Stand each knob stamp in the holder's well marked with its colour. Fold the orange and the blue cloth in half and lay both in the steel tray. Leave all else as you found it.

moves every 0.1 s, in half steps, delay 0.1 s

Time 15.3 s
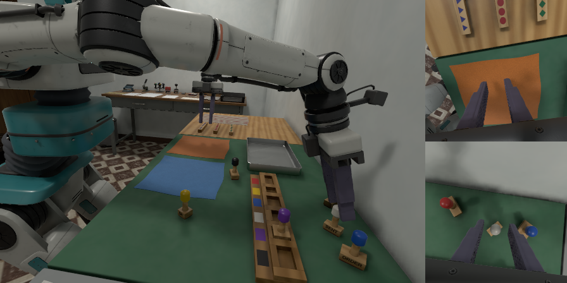C519 R568564338534594495487500401046e473490319 L495557475497598481599500484032e435490530

R500510500500500500460
hold
R500500500500500500460
hold
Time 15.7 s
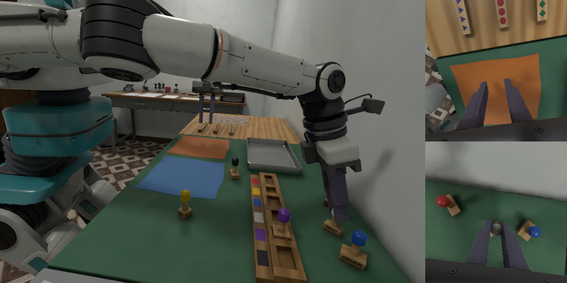C519 R568566338534594495487500401019e474492320 L495557475497598481599500484032e435490530

hold
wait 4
R500486500
R497470500500502500500
R487450502500512500500
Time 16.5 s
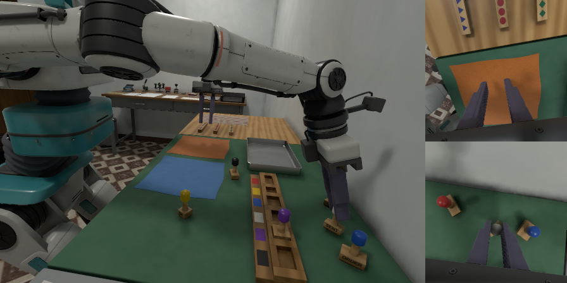C519 R568564338534594495486500401019e474491320 L495558475497598481599500484032e435490530

R472440503500524500500
R452450506500538500500
R435470506500552500500e486452481
R426486508500560503500
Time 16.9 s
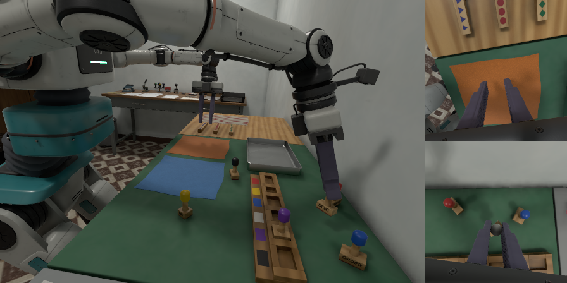C519 R560553339533594488465500406019e471483315 L495557475497598481599500484032e435490530

R423496507500564503500
R424508509501562502500
R432516509500556500500
R452526506498540501500
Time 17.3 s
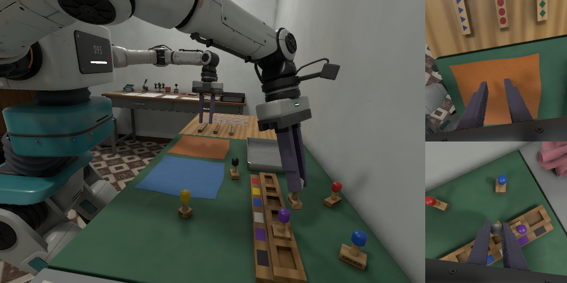C519 R544553340524594475427501431019e469476313 L495557475497598481599500484032e435490530

R472532506500522503500
R488526504501510502500
hold
R500502500
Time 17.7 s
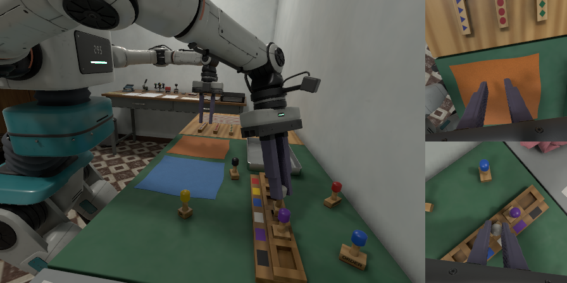C519 R538558341519594471417500444019e469477314 L495557475497598481599500484032e435490530

hold
hold
R500508500
R500516497
R500520497
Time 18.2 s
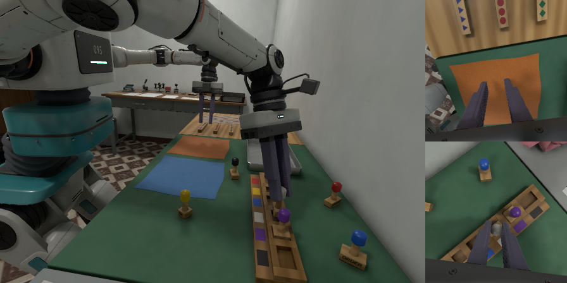C519 R538560341519594472418500443019e469478314 L495557475497598481599500484032e435490530

R500518500500500500519
R500512500
hold
R500502500
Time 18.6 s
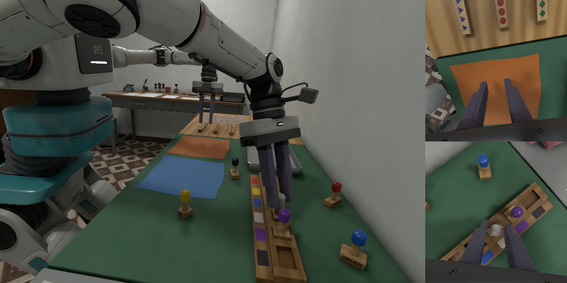C519 R539563341519594472417500443038e470479314 L495557475497598481599500484032e435490530

hold
hold
hold
hold
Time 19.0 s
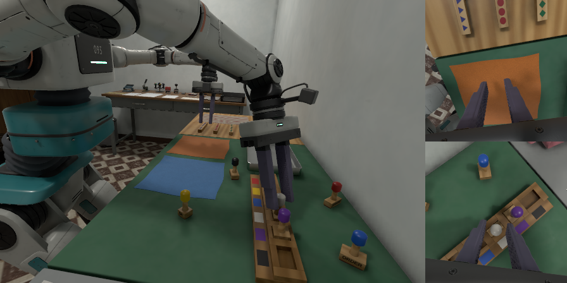C519 R539563341519594472417500444038e470480314 L495557475497598481599500484032e435490530

R500486500
R497472500500498500500
R484460502501492502500
R466456505504482502508
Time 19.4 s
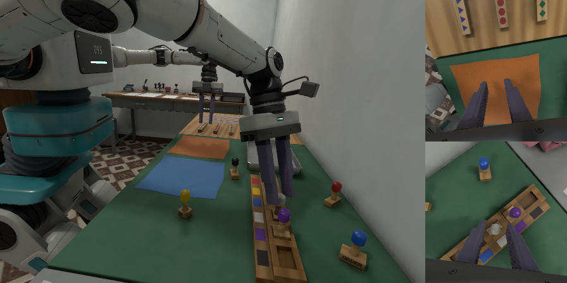C519 R537558341520594472419500441038e468477312 L495558475497598481599500484032e435490530

R436466508506466505500
R413484510509454508500e448482427
R398496511508448511500e444490427
R394502512507444512500
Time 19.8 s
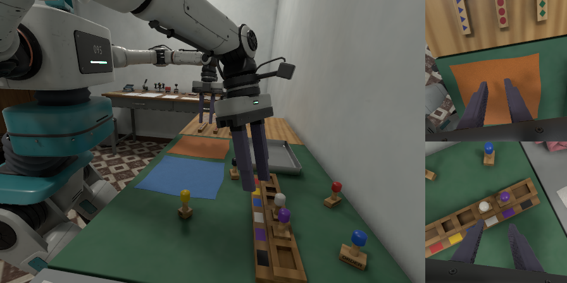C519 R520553343522596484441500419046e458473297 L495557475497598481599500484032e435490530

R392504513507444512500
R394504512504448512500
R406510508503460510500
R422518506502472509500
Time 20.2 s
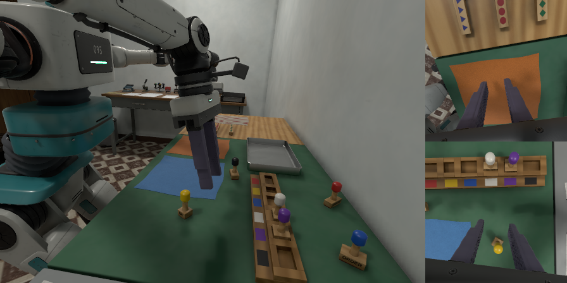C519 R498554345519598495475500403046e447476285 L495557475497598481599500484032e435490530

R445520506502484506500e481506484
R465516503
R483510500
hold
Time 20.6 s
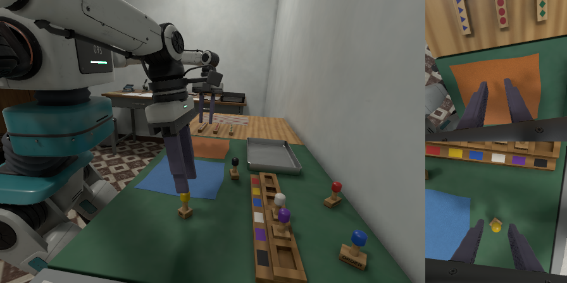C519 R489557346518598497482500402046e444477283 L495557475497598481599500484032e435490530

hold
hold
R502512499
R502526499
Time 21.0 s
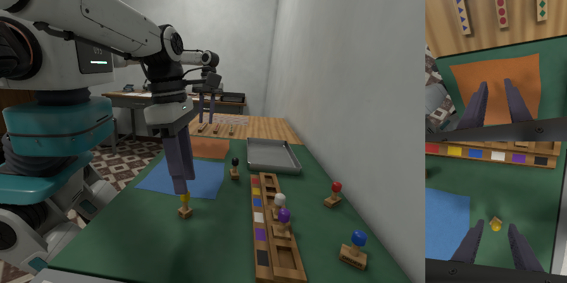C519 R489558346517598497482500402046e443477283 L495557475497598481599500484032e435490530

R502538499
R502540499500500500460
R500526500500500500460
R500510500500500500460
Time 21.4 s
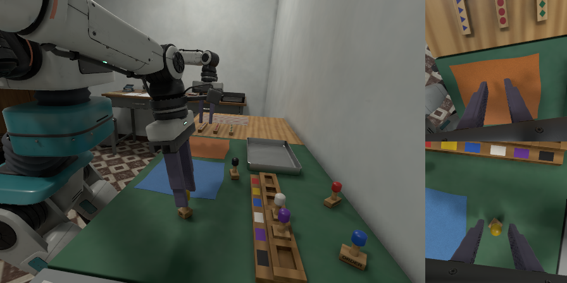C519 R490566346517599497482500402046e445480283 L495557475497598481599500484032e435490530

hold
R501500502499500498476
hold
R500500500500500500500
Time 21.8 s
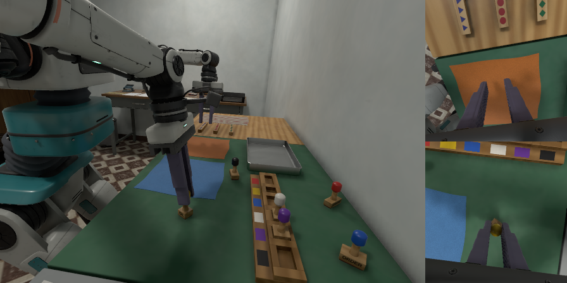C519 R490566346517598497482500402019e446480284 L495557475497598481599500484032e435490530

hold
hold
hold
R500488500
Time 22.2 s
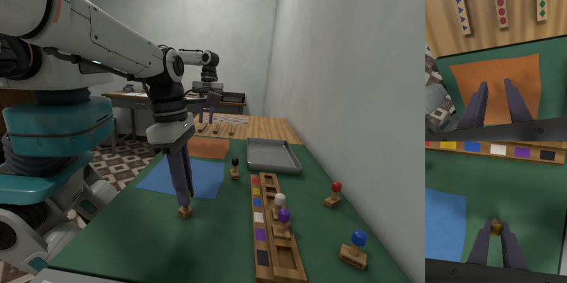C519 R490566346517598497482500402019e445480283 L495557475497598481599500484032e435490530

R501474502
R511456504500496500500
R524446509500492500500
R550450520498486501500e523472525
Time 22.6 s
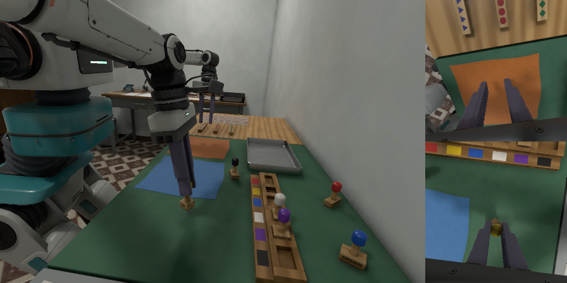C519 R491559347517598497484500401019e445479283 L495557475497598481599500484032e435490530

R573464531498478501500e540472540
R587480537500472500500e547484547
R593494538502470499500e550496550
R596500538502470499500
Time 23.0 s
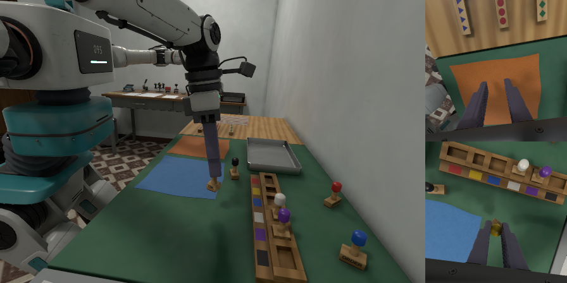C519 R510552354516599500504500400019e455474294 L495557475497598481599500484032e435490530

R595500541500470497500
R594502540500470497500
R593504538500470497500
R585510534500474497500
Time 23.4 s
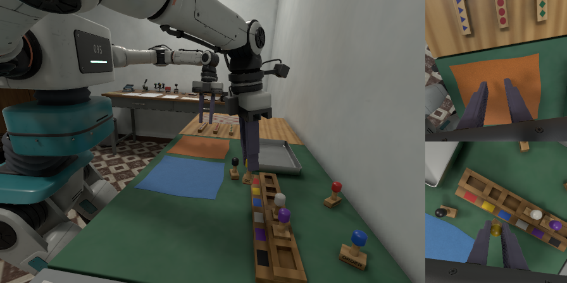C519 R528552362516599504523500403019e464476304 L495558475497598481599500484032e435490530

R574518530500478497500
R552526519500484497500
R527530510500492497500
R511524502
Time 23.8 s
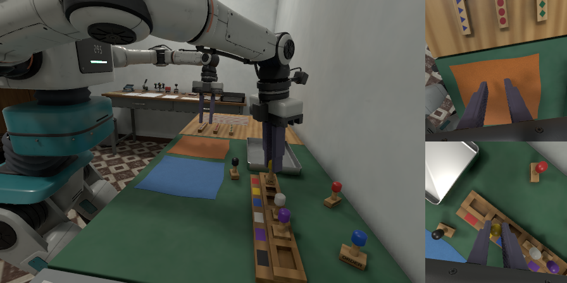C519 R541556368516599507537500407019e472481317 L495558475497598481599500484032e435490530

R504512499
hold
hold
hold
R499508498498498501500
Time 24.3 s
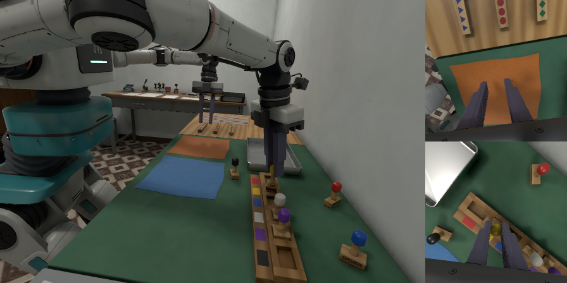C519 R542559368517598507538500407019e472483318 L495557475497598481599500484032e435490530

R499514496
R499520496500498500500
R499518498502500499519
R500512500500500500500
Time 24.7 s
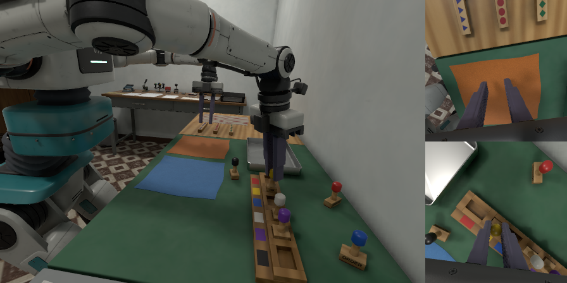C519 R542562367516598507539500408019e472484318 L495557475497598481599500484032e435490530

R502506499
hold
R500500500
hold
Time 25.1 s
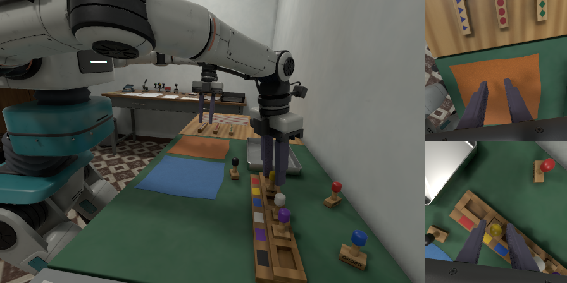C519 R542563367516599506539500408038e472485318 L495557475497598481599500484032e435490530

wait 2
R500488500
R498474501
R495460506500502500500
R486454515500506500508
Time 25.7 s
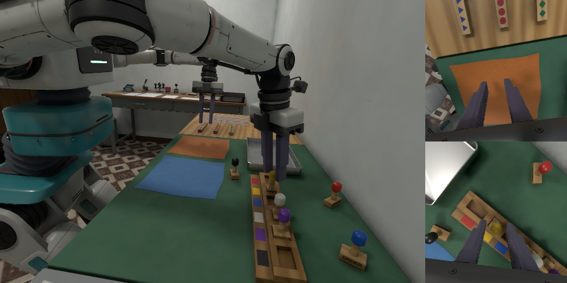C519 R542558368516598506538500408038e472482318 L495557475497598481599500484032e435490530

R469468535500512500500e498472507
R453486555500516500500e500474513
R441496569500520500500e503478520
R438500574501522502500e503476528
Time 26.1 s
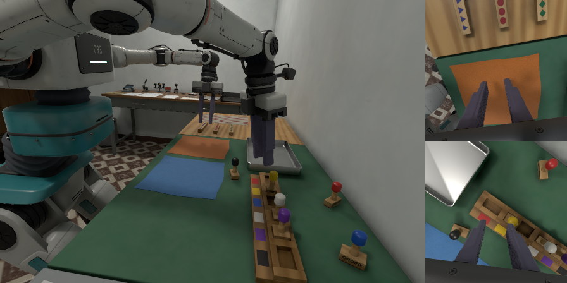C519 R534554376517598505530500404047e472478319 L495558475497598481599500484032e435490530

R443510567501518502500e505484531
R451518559500512500500
R465518541500508500500
R480514523
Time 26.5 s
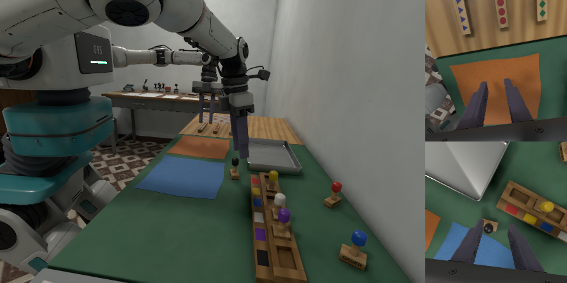C519 R523556390518598503518500402046e473474325 L495557475497598481599500484032e435490530

R490510510501500502500
hold
hold
hold
R501512502
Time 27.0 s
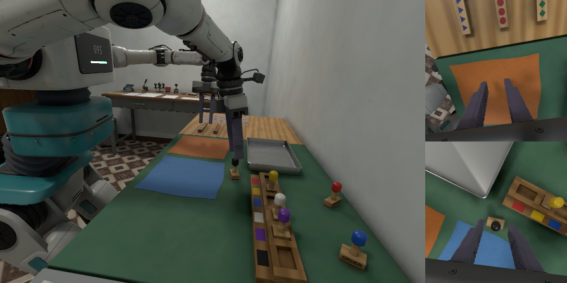C519 R521558392517598503517500402046e473475327 L495557475497598481599500484032e435490530

R503526500
R502538499
R500540500500500500460
R500526500500500500460
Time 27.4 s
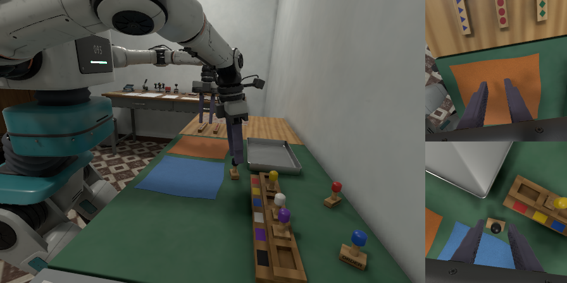C519 R521564392517599503517500402046e474479327 L495557475497598481599500484032e435490530

R500510500500500500460
hold
hold
R500500500500500500474
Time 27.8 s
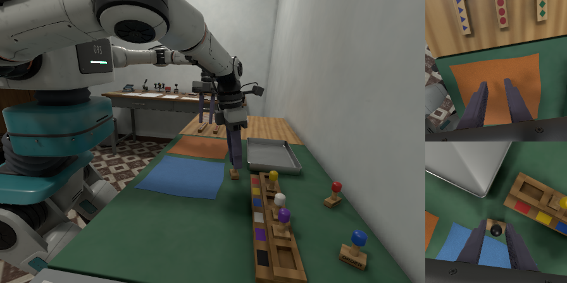C519 R521566392517599503517500402026e474479327 L495557475497598481599500484032e435490530

hold
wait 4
R500486500
R500468500
R500442497
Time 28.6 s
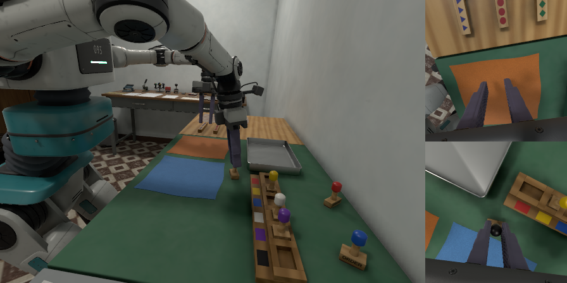C519 R521564392517599503517500402019e474478327 L495558475497598481599500484032e435490530

R501422492
R505414474500502500500
R510420453500504500500
R514442428498506501500
